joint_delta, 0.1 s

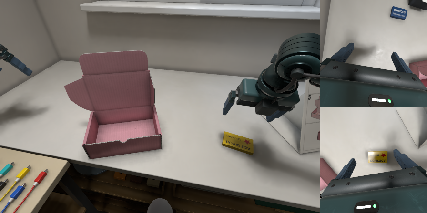R joints 92 61 -80 124 -103 93 -106, 439 -250 121, 35 -7 -94, -23 -97 -1, 110. L joints 95 62 -75 63 87 -83 -9, 587 495 182, 43 -8 -90, -17 -99 0, 110. Torso joints 243. Base. Head 0 40. Camera 114 0 420, 77 0 -64, 0 -100 0

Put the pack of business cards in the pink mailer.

L500501500501500500501500 B500500435
